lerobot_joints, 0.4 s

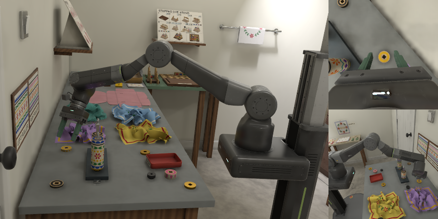R joints 11 76 30 34 68 94, 821 -82 62, 24 48 -84, 90 -44 0, 62. Torso joints 482. Base. Camera 530 1231 592, -8 -96 -28, -100 6 8
{"j1.pos": 10.8, "j2.pos": 76.2, "j3.pos": 29.7, "j4.pos": 34.2, "j5.pos": 68.1, "j6.pos": 94.0, "grip.pos": 56, "t1.pos": 482.1, "forward.pos": 0.0, "left.pos": 0.0, "turn_left.pos": 0.0}

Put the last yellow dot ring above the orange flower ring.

{"j1.pos": 10.8, "j2.pos": 79.6, "j3.pos": 28.5, "j4.pos": 34.7, "j5.pos": 66.4, "j6.pos": 92.8, "grip.pos": 56, "t1.pos": 482.2, "forward.pos": 0.0, "left.pos": 0.0, "turn_left.pos": 0.0}
